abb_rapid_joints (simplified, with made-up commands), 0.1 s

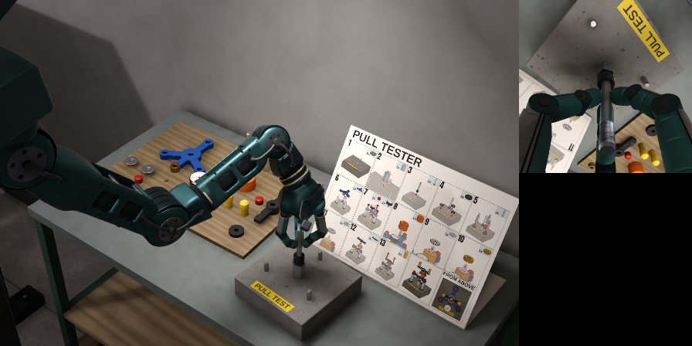R joints 24 36 75 -34 -91 -124, 527 -268 162, 0 1 -100, -5 100 1, 9, tips 0 -13 150, 12 7 151, -9 5 151. Torso joints 832. Base. Camera -562 -813 1271, 68 40 -61, 50 -87 -1
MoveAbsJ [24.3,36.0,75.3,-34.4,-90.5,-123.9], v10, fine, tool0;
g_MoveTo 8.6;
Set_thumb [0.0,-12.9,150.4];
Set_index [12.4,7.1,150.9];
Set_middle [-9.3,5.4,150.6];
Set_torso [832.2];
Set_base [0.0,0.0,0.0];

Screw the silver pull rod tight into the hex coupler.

MoveAbsJ [27.3,31.1,84.3,-18.8,-79.9,-152.7], v800, fine, tool0;
g_MoveTo 0.0;
Set_thumb [0.0,-8.9,148.4];
Set_index [3.4,2.1,145.9];
Set_middle [-1.3,0.4,145.5];
